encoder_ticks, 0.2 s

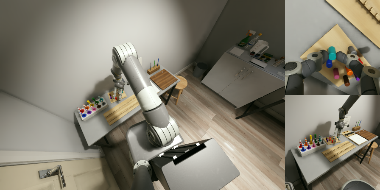R joints -7 57 2 89 -9 42 -144, 642 100 836, -4 4 -100, -76 65 6, 12, tips 0 -19 175, 30 115 165, 0 16 177, -30 119 162. Torso joints 848. Base. Camera 4 128 1703, 48 -21 -85, -40 -92 0
1965,2691,2067,3062,1948,2528,409,12,0,-19,175,30,115,165,0,16,177,-30,119,162,848,0,0,2048

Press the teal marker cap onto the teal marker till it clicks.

1922,2641,2048,3065,1956,2584,408,0,0,-8,171,30,110,168,0,1,171,-30,111,168,847,0,0,2048
